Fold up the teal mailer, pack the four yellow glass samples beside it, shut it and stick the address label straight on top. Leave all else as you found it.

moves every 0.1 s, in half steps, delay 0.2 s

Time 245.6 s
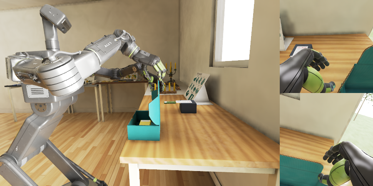C510 R520512418522592531595486474037t515521625i521572626m504573625r488573621l472575609e452503349 L530541484506583445400501490044t514482624i521424625m504424625r487423622l473421609e449517560

R516492528488480497500 L512516472510532499500
R504494509 L510514471510532499500
L506508478507522497500
hold
hold
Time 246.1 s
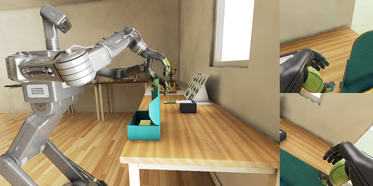C510 R525510425518595524598483493037t515521625i521572626m504573625r488573621l472575609e455500355 L534546478491588453402501521044t514482624i521424625m504424625r487423622l473421609e456517553

hold
hold
hold
hold
R498498496 L498496499502500501500
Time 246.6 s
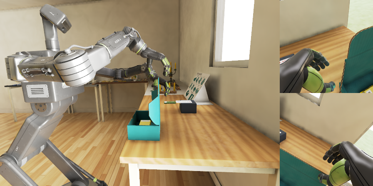C510 R525510425518595524598483493037t515521625i521572626m504573625r488573621l472575609e455500354 L534546477491588454402501522044t514482624i521424625m504424625r487423622l473421609e455517553

hold
R497498498
hold
R497498498
R496506500t501504499i500497499r500497500l500497500
R492526505500504500500t501509499i499495499m500498500
R488542509500508500500t500503500i500498500m501500500l500498500
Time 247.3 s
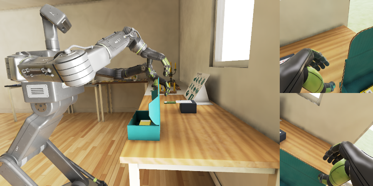C510 R525510425519595524598483493037t515521625i521572626m504573625r488573621l472575609e455501354 L534546477490588454402501522044t514482624i521424625m504424625r487423622l473421609e456517553

R487548511500510500500t501508499i500496500m500498500
R489542510500508500500t500497500i500501500m500498500
R494520506i500501500
hold
hold
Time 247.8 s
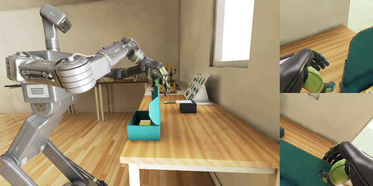C510 R523521428520595523598483486027t515527624i521568625m504571625r488570621l472572609e455506355 L534546477490588454402501522044t514482624i521424625m504424625r487423622l473421609e456517553

Rt500503500i500495500m500495500r500495500l500495500
hold
Ri500495500m500495500r500495500l500495500
Rt500503500i500495500m500495500r500495500l500495500
Ri500495500m500495500r500495500l500495500
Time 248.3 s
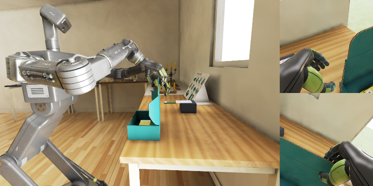C510 R523521428520595523598483486024t515527624i521565625m504566625r488566621l472568609e455506355 L534546477491588454402501522044t514482624i521424625m504424625r487423622l473421609e456517553

Rt500503501i500495500m500495500r500495500l500494500
Rt500503501i500495500m500495500r500495500l500494500
Rt500504500i500495500m500495500r500495500l500494500
Rt499506500i500494500m500495500r500495500l501494500
Rt499506500i500494500m500495500r500495500l501494500
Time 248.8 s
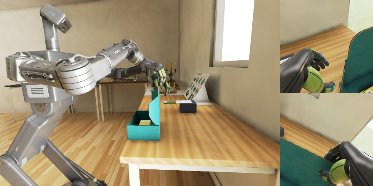C510 R523521428520595523598483486013t516531625i521558626m504558625r488558622l472560609e455506355 L534546477491588454402501522044t514482624i521424625m504424625r487423622l473421609e456517553

Rt500505500i500494500m500495500r500495500
Rt500506500m500496500
Rt500504500i500498499
Rt501512496i499493497m500498498r500495500l500496500
Rt503524489i498486494m500494496
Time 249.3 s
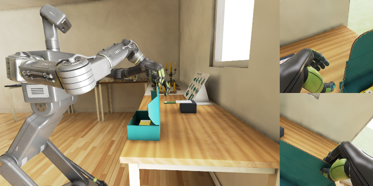C510 R523521428520595523598483486000t515537625i521552626m504552626r488552622l473553609e455506355 L534546477491588454402501522044t514482624i521424625m504424625r487423622l473421609e456517553

Rt505535481i498480490m501491494r501495497l501496499
R498498496i499481491m501492496r501493496
Ri499481491m501492496 L497498498
Rr501495497
R497496498501502498500r502494497
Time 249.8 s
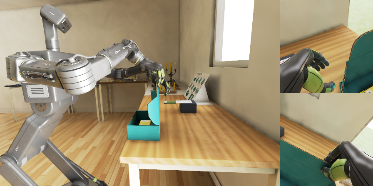C510 R523521428519595523598483487000t515539624i520551625m504551624r487550622l472551610e455506355 L534546477491588454402501522044t514482624i521424625m504424625r487423622l473421609e456517553

hold
R491498499499502490500
R486500501496502479500
R483502501497500475500
R481502500498500473500e489512487
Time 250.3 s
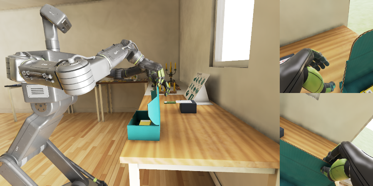C510 R522521428525594522596478486000t516539624i522551626m504551625r488550622l473551610e454508354 L534546477490588454402501522044t514482624i521424625m504424625r487423622l473421609e456517553

R481504500498500473500
R483504501498502473500
R482506503496502472500t503533483r500495497
R480510502495500469500
R478514501496500467500
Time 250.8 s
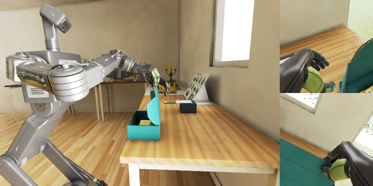C510 R519522428548585519587453488000t516539624i522551626m504551625r488550622l473551610e451512350 L534546477491588454402501522044t514482624i521424625m504424625r487423622l473421609e456517553

R480516502497502470500
R482520503497502470500e488534497
R485524502497502470500e488532497
R487528502497500470500
R490530501496500472500
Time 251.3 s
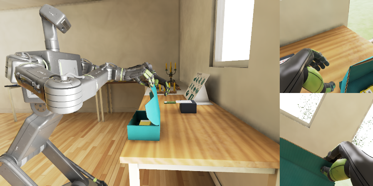C510 R514523429572568516570429490000t516539624i522551626m504551625r487550621l473552610e447520348 L533546477491588454402501522044t514482624i521424625m504424625r487423622l473421609e456517553

R490534501497502475500
R493536500498502473500t502532484i497479490l502496498
R496538500496502472500
R497538501498502473500e489532507
R498536499497500475500r502493497l501498499e490526508
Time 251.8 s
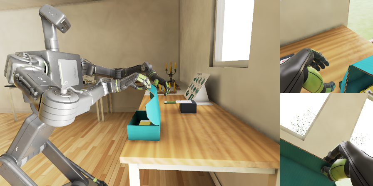C510 R511527429588545513546412494000t515540624i521551626m504551625r487551621l473551609e443530348 L533546477491588454402501522044t514482624i521424625m504424625r487423622l473421609e456517553

R498534499497500475500e490526508
R499532497498500476500e493526512
R501532498498500476500e494524513
R503532499498500476500e497522517
R505532499498500476500e499520518
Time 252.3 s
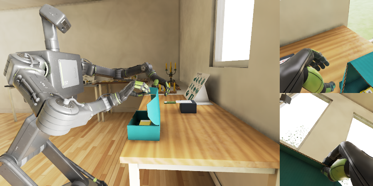C510 R510533429597521512521402498000t514538624i520550625m504552625r487552622l473550609e441536350 L534546477491588454402501522044t514482624i521424625m504424625r487423622l473421609e456517553

R505532499497500477500t504534482i499481491r501493497l501499500e502518520
R505530499496500479500
R505526499498500487500
hold
hold
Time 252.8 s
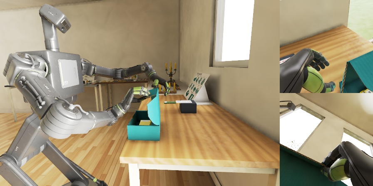C510 R511536429599496512496400501000t514539624i521551626m504553625r487552622l473551609e442539354 L534546477491588454402501522044t514482624i521424625m504424625r487423622l473421609e456517553

R501510498502500513500t503529486i498483492m500492496r502493497l500499499
R498506499504500521500t501513496i499493498m500496499r501497499l500499500
R494500499503500525500t500499500i499501500m500501500r500501500l500501500
R490494501504500528500t500497500i500503500m500503500r499503500l500503500
R487486502504500528500t500496500i500507501m500504500r500504500l500503500
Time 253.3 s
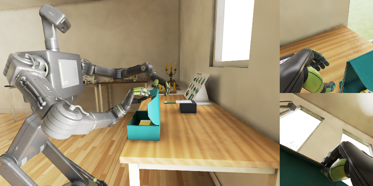C510 R511536429599502511502400500000t514538624i522552626m503553626r488553622l472551609e441539352 L534546477491588454402501522044t514482624i521424625m504424625r487423622l473421609e456517553

R483480501504500528500t500499500i500503500m500501500r500502499l500505500
R465468504505500531500t500495500i500507499m501504500r500505500l500511500e501484487
R451458501505500534500t501495500i500505499m501505499r500506499l500512500e502480485
R462470475505498534500t501484500i500516499m501520499r501516499l500519500e488472465
R480488448506494532500t501485500i500516500m501518498r501513500
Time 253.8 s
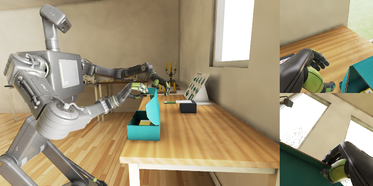C510 R504531430595528512529404496011t514533624i521559626m504559626r487560622l473560609e440535348 L534546477490588454402501522044t514482624i521424625m504424625r487423622l473421609e456517553

R490498435510492518500m500514499r500512500l500511500
R492502437513490506500i500505500m499503500
R498502450511482509500m499499501r500503500
R502500462507476519500
R504498467505474522500
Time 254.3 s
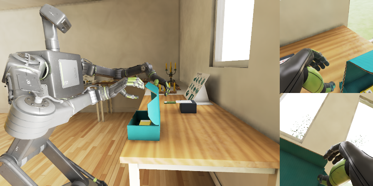C510 R500530417587545523547412492045t515518624i521576626m504578625r487576622l473579610e427526331 L534546477491588454402501522044t514482624i521424625m504424625r487423622l473421609e456517553

R504500470504474524500
R508500472502488527500e476446474
R511498474498504531500
R511500478494510534500
R512502477494512534500
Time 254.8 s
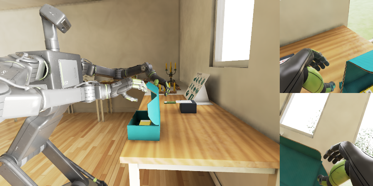C510 R501531409569561539567426498044t515517624i521576626m504577625r488577622l473579610e418512322 L534546477491589454402501522044t514482624i521424625m504424625r487423622l473421609e456517553

R520508470496510530500
R532512463500508531500
R540516461504502533500
R546518467505496534500
R545518476507494535500e524464510
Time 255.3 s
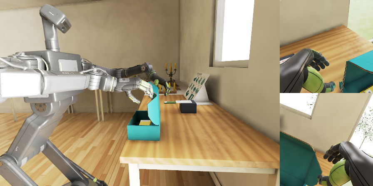C510 R507534400549580533586450493044t515517624i521576626m504577625r488577622l473579610e420503322 L534546477491588454402501522044t514482624i521424625m504424625r487423622l473421609e456517553

R543520486508494533500e534464518 Le501500498
R542522500510494534500
R539526512509494536500
R537526524507494535500
R532526531507494530500
